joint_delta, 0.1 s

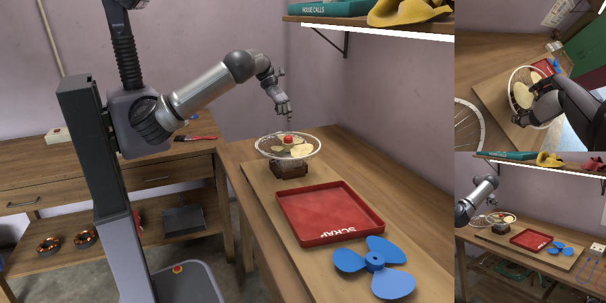R joints 119 14 62 80 97 100 -34, 545 -65 199, 13 7 -99, 4 -100 -6, 37, tips 13 5 104, 12 73 105, 5 37 62, -9 34 55. Torso joints 736. Camera -14 -981 588, 30 85 -44, 92 -38 -9

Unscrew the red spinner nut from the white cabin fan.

R544542423529581523530501t500499500i500500499m500500499r500500500 T501
